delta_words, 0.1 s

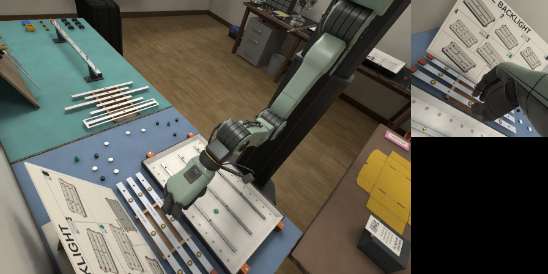R 69 586 276, -4 100 -3, -77 -5 -64, 14, tips 20 39 149, 31 73 150, 8 73 149, -13 48 80. Base. Camera 1469, 17 70 69, 97 -23 0

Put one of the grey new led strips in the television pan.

R right 10 down 12 near 27 tipaway 0 close 1t500500500i501500500m501500501r500500500 B500500500
